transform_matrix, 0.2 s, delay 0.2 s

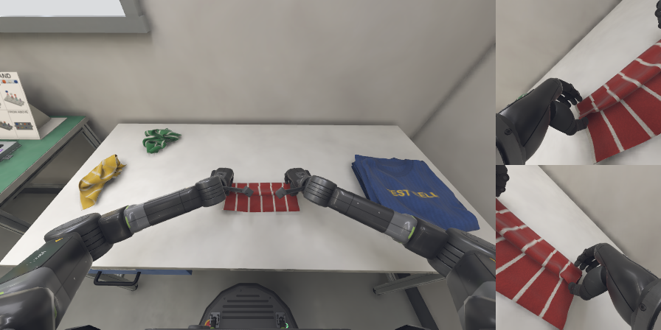R 487 -168 841, 17 0 -98, 98 13 17, 36, tips 15 21 124, 21 72 125, 4 73 125, -12 73 121, -27 75 109. L 489 76 841, 18 0 -98, -98 9 -18, 36, tips 15 -21 124, 21 -72 125, 4 -73 125, -13 -73 122, -28 -75 109. Base. Head 0 47. Camera 78 -1 1426, 67 0 -74, 0 -100 0
right matrix: -0.132 0.976 0.175 0.487 0.991 0.134 0.002 -0.168 -0.021 0.173 -0.985 0.841; gripper: 0.036; thumb: 0.015 0.021 0.124; index: 0.021 0.072 0.125; middle: 0.004 0.073 0.125; ring: -0.012 0.073 0.121; little: -0.027 0.075 0.109
left matrix: -0.093 -0.980 0.177 0.489 -0.996 0.094 -0.004 0.076 -0.013 -0.177 -0.984 0.841; gripper: 0.036; thumb: 0.015 -0.021 0.124; index: 0.021 -0.072 0.125; middle: 0.004 -0.073 0.125; ring: -0.013 -0.073 0.122; little: -0.028 -0.075 0.109
base: 0.000 0.000 0.000
head: 0.000 0.821

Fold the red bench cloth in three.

right matrix: -0.158 0.972 0.174 0.489 0.987 0.159 0.008 -0.167 -0.020 0.173 -0.985 0.842; index: 0.021 0.073 0.125
left matrix: -0.127 -0.976 0.176 0.491 -0.992 0.128 -0.010 0.075 -0.013 -0.176 -0.984 0.843; middle: 0.004 -0.073 0.126
